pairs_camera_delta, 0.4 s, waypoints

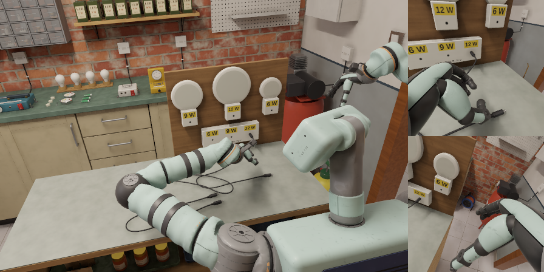R 443 -122 965, -32 82 47, 0 -50 87, 81, tips 13 -10 103, 18 89 104, 3 90 105. L 182 81 1023, 74 50 45, 20 48 -86, 13, tips 14 -21 91, 14 -57 91, 5 -37 62. Base. Camera 677, -6 -87 -50

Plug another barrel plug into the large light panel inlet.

R: position x=+1 y=+0 z=+0 | L: position x=+48 y=+22 z=+24 rotation rx=+0.2 ry=+0.6 rz=+0.4 grip=+1 thumb thumb_x=+1 thumb_y=+0 thumb_z=+0 index index_x=+0 index_y=+0 index_z=+0 middle middle_x=+0 middle_y=+0 middle_z=+0
